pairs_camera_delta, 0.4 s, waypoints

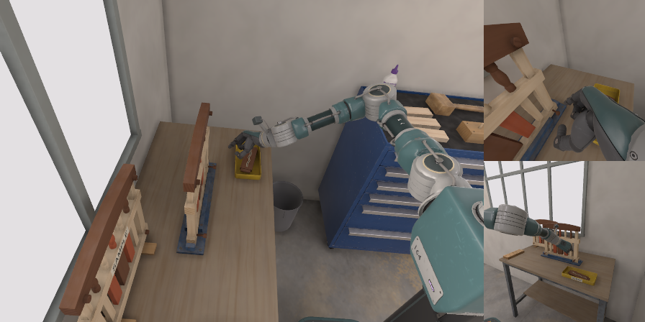R -31 -34 1152, -71 64 30, -23 -60 76, 30, tips 16 23 106, 15 91 128, 6 44 73, -10 40 66, -21 39 59. Base. Camera 951, 9 -71 -70

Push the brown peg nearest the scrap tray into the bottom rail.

position x=-20 y=+25 z=+52 rotation rx=-6.2 ry=+4.6 rz=+8.6 grip=+1 thumb thumb_x=+0 thumb_y=+0 thumb_z=+1 index index_x=+0 index_y=+6 index_z=-2 middle middle_x=+0 middle_y=+0 middle_z=+2 ring ring_x=+0 ring_y=+0 ring_z=+1 little little_x=+0 little_y=+0 little_z=+0 | base forward=+0 left=+0 turn_left=+0.0
